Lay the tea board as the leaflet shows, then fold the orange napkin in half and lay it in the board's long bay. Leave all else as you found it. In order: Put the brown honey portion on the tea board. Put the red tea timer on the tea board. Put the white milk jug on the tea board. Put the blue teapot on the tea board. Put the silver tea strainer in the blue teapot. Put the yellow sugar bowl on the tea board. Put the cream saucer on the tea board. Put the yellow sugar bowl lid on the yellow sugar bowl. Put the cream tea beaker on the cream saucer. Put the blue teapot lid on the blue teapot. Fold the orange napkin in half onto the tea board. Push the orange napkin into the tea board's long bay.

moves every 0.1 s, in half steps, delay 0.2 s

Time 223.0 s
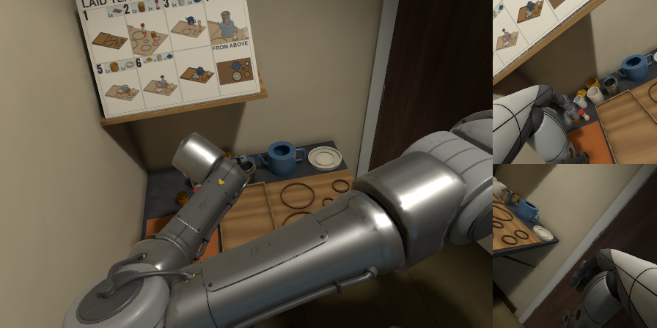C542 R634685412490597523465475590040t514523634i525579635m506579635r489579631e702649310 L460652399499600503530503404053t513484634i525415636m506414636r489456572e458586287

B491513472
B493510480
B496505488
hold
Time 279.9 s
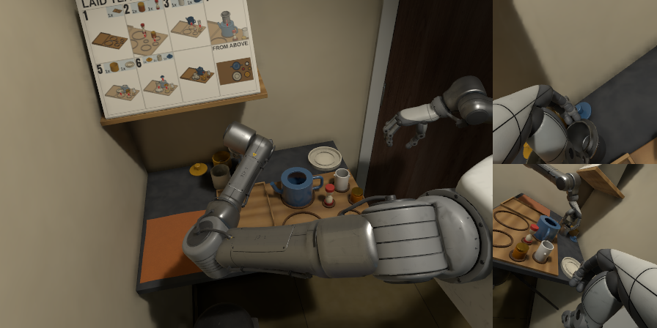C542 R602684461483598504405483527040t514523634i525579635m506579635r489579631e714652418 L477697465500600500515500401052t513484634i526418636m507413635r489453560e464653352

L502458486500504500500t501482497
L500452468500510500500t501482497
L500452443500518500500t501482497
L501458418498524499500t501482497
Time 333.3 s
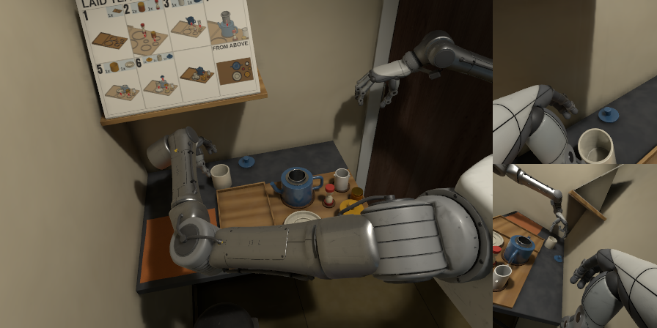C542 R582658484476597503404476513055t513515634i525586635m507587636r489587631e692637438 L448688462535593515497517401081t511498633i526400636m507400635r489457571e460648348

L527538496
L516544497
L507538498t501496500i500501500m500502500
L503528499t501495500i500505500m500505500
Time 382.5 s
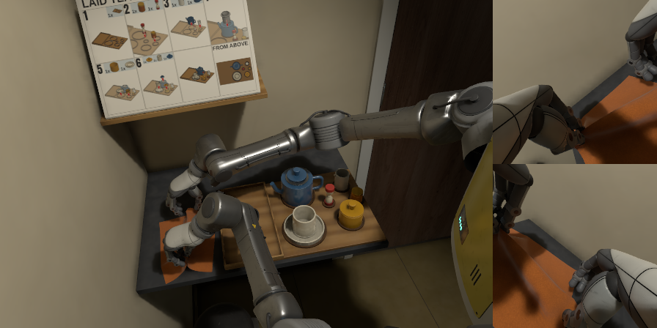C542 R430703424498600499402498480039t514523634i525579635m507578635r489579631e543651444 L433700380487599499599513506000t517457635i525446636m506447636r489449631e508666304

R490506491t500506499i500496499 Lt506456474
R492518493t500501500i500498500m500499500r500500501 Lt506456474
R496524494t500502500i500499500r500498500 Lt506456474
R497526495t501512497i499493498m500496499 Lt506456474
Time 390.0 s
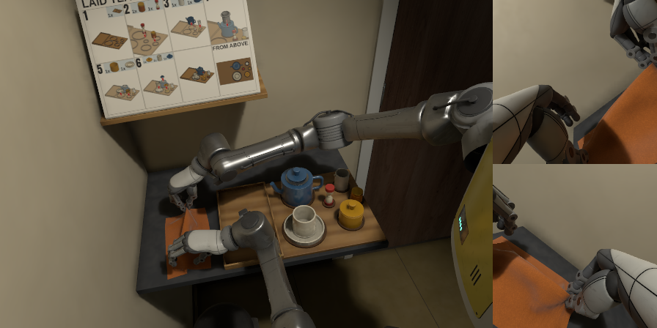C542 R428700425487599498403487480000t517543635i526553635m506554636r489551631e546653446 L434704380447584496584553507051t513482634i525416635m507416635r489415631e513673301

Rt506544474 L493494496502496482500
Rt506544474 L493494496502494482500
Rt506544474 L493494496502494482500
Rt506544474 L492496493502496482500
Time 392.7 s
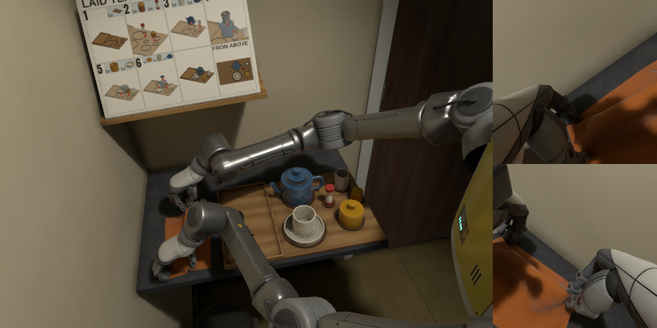C542 R428700424487599498403487480000t517543635i526553635m506554636r489551631e546653446 L427712378499600500598502519056t513485634i525413636m506413635r489412631e509662313

Rt506544474 Lt499508500i500497500m500494500r500496500e494494498
Rt506544474 L501500498499502502500t499505500m500496500r500499500
Rt506544474 L501500498500504500500t499509500i500496500m501493500r500496500
Rt506544474 L503500499t499506500i500499500m500499500r500499500
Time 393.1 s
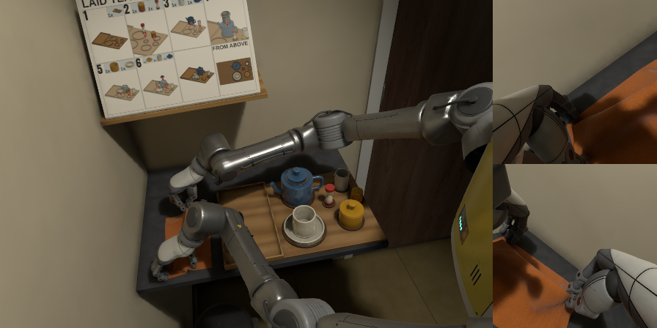C542 R428700424487599498403487480000t517543635i526553635m506554636r489551631e546653446 L427712378498600499598502517064t512489634i525410636m506408635r489409631e508662312

Rt506544474 L503500499502502501500t499509500i500496500m500498500r500496500
Rt506544474 L503498499i500498500r500498500
Rt506544474 L503498499500502500500t499510499i500494500m500496500r500495500
Rt506544474 L500498500499504502500i500496500m500497500
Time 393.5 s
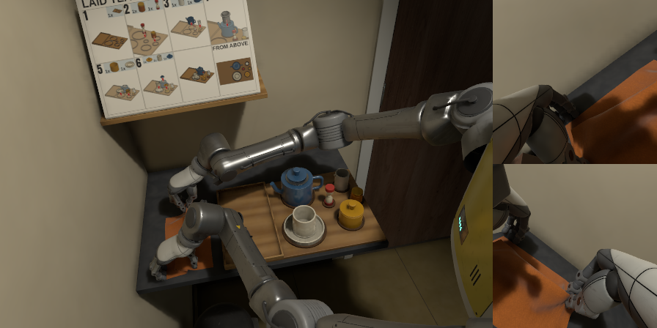C542 R428700424487599498403487480000t517543635i526553635m506554636r489551631e546653446 L427712378499600500599501516074t511496634i525406636m506406635r489406631e508662311

Rt506544474 Lt499508499i500494500m500494500r500494500
Rt506544474 L501498496500502500500t500499500m500497500
Rt506544474 L501498498t500499501i500494500m500494500r500494500
Rt506544474 L501498498502502501500t500501501i500493500m500493500r500492500
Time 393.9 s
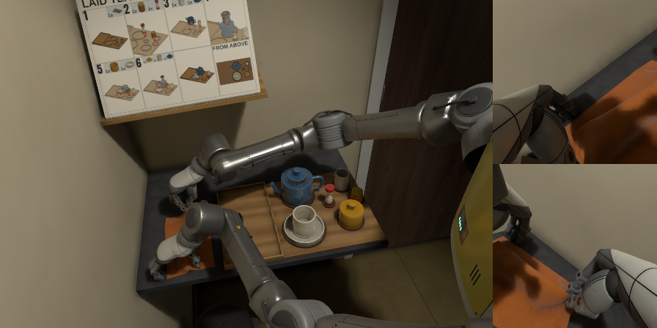C542 R428700425487599498403487480000t517543635i526553635m506554636r489551631e546653446 L427712379498600499599502514088t510504633i525400636m507400635r488400631e508662311

Rt506544474 L503498499502504501500t499506500i500493500m500490500r500490500
Rt506544474 L501498498t499509498i500492499m500491500r500491500
Rt506544474 L501498498500502500500t499509498
Rt506544474 Lt499507498
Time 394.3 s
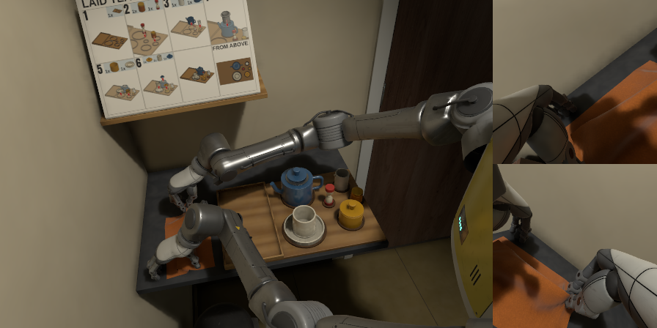C542 R428700424487599498403487480000t517543635i526553635m506554636r489551631e546653446 L426712379498600500599502512100t509507634i525391636m507390635r488389631e508662311

Rt506544474 Lt500501500
Rt506544474 Lt500498501
Rt506544474
Rt506544474 Lt500498501
Rt506544474
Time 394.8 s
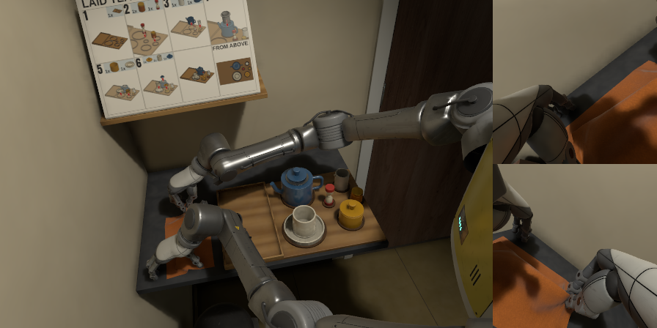C542 R428700424487599498403487480000t517543635i526553635m506554636r489551631e546653446 L426712379498600500599502511104t509511633i525388635m507388635r488387631e508662311

Rt506544474
Rt506544474 L504496495
Rt506544474
Rt506544474 L501498496
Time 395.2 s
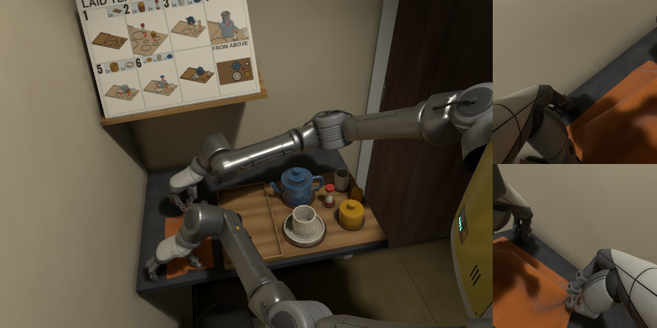C542 R428700425487599498403487480000t517543635i526553635m506554636r489551631e546653446 L426712379498600500599502511104t509510633i525388635m507388635r488387631e508662311

Rt506544474
Rt506544474 L503494499
Rt506544474 L503486497
Rt506544474 L503476497t500498501i500504501m500502500r500502500
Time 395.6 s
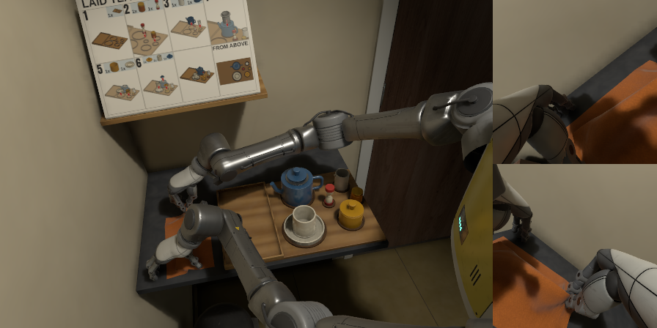C542 R428700425487599498403487480000t517543635i526553635m506554636r489551631e546653446 L426712379498600500599502511104t509510633i525388635m507388635r488387631e508662311

Rt506544474 L503468499t501494501i500508501m500506500r500506500
Rt506544474 L501464503501502498500t501492501i500511501m500509500r500509500
Rt506544474 L502466507499506496500t502490500i500511500m500510500r500510500
Rt506544474 L503472509500508494500t502490500i500510500m500511500r500510500
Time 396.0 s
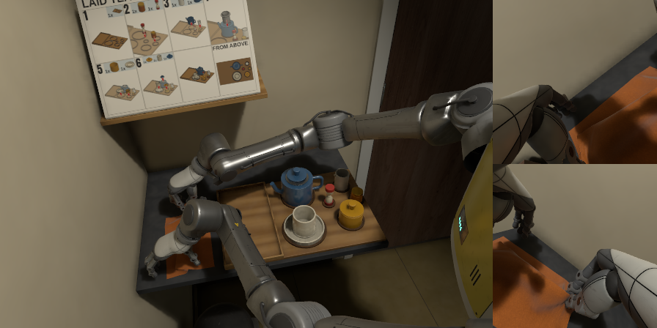C542 R428700424487599498403487480000t517543635i526553635m506554636r489551631e546653446 L426706380499600500599501511093t510504634i525396636m507393635r488393631e506661310

Rt506544474 L502480513501510492500t502491500i500509500m500511500r500511500
Rt506544474 L501488515501510490500t501491500i500509500m500511500r500511500
Rt506544474 L503492516501508490500t502490500i500509500m500511500r500511500
Rt506544474 L505494516501508492500t502491500i500503500m500505500r500505500
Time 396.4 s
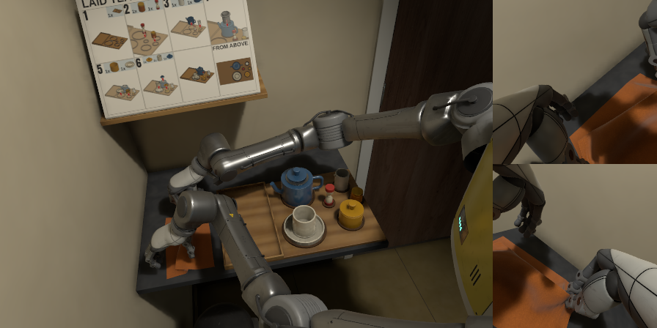C542 R428700425487599498403487480000t517543635i526553635m506554636r489551631e546653446 L426702383505600500600495504068t512492634i525409636m507407635r488406631e505657313

Rt506544474 L505496516500510494500t500497500i500503500m500505500r500505500
Rt506544474 L504498514500510494500t500497500
Rt506544474 L505504512501510492500t500495499i500505499e495470522
Rt506544474 L503506509501508492500t500501500i500501500e493468521
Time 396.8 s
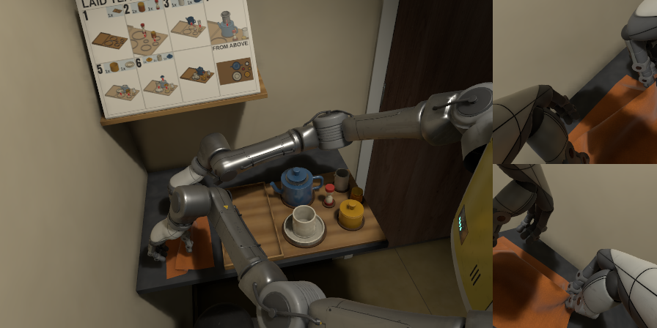C542 R428700425487599498403487480000t517543635i526553635m506554636r489551631e546653446 L427702387511599499599489497055t513485634i525414636m507415635r489414631e505652317

Rt506544474 L503510505500504494500t500499500e498474520
Rt506544474 L504512501t500501500i500499500e501484517
Rt506544474 L505516497e503490511
Rt506544474 L505516497e501492509
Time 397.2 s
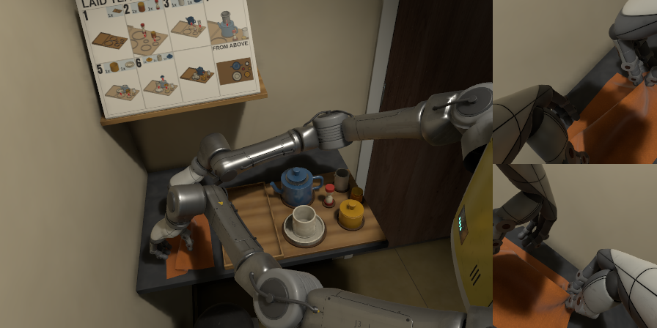C542 R428700424488599498403487480000t517543635i526553635m506554636r489551631e546653446 L427704389516599498599484493052t513483634i525415636m507415635r489415631e504648320

Rt506544474 L506516496e501494509
Rt506544474 L506512496e501494509
Rt506544474 L503508497e501492509
Rt506544474 L503506497t500498500i500503500m500503500r500503500e500492506
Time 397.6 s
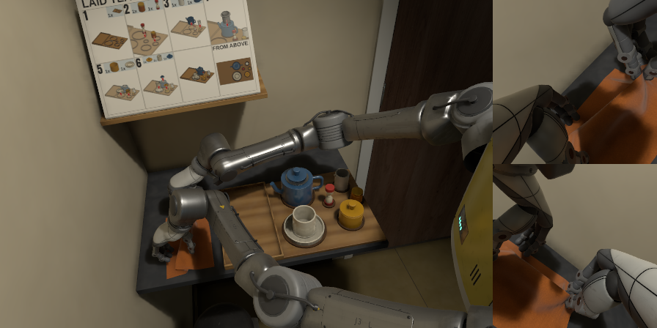C542 R428700425487599498403487480000t517543635i526553635m506554636r489551631e546653446 L428708389516599498599484493052t513483634i525416635m506415635r489415631e504648319

Rt506544474 L506502496i500501500m500501500r500505500
Rt506544474 L510498495501502503500t501488499i500506499m500503499r500506500
Rt506544474 L513496494t500499500i500502500m500502500r500501500
Rt506544474 L512498495501502503500t500498500i500505500m500505500r500503500
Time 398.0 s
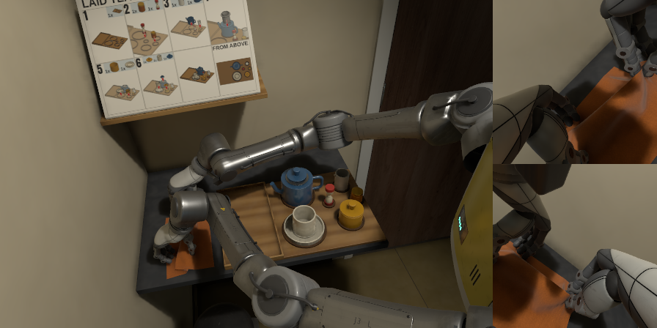C542 R428700425487599497403487480000t517543635i526553635m506554636r489551631e546653446 L428709389515599499599485493046t514480634i525418635m506417635r489419631e503649317

Rt506544474 L511498497501504503500t500498501i500504501r500505500
Rt506544474 L509498497t500497500i500505500m500505500
Rt506544474 L510498495499502502500t501496500i500505500m500505500r500505500
Rt506544474 L510498495499502502500t501496500i500506500m500505500r500505500
